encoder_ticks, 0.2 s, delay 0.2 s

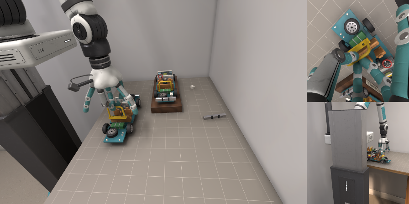R joints 22 30 134 -1 16 -100, 396 -136 128, 0 -1 -100, 18 98 -1, 5, tips 0 -10 145, 96 -31 142, 7 8 146, -7 9 145, -89 -29 145. Torso joints 806. Base. Camera 571 -560 406, -6 84 -55, 99 0 -11
2299,2395,3568,2036,2228,905,5,0,-10,145,96,-31,142,7,8,146,-7,9,145,-89,-29,145,806,0,0,2048

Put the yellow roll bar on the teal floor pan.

2278,2401,3580,2042,2212,858,0,0,-6,143,93,-30,144,4,5,144,-4,6,143,-89,-29,145,806,0,0,2048
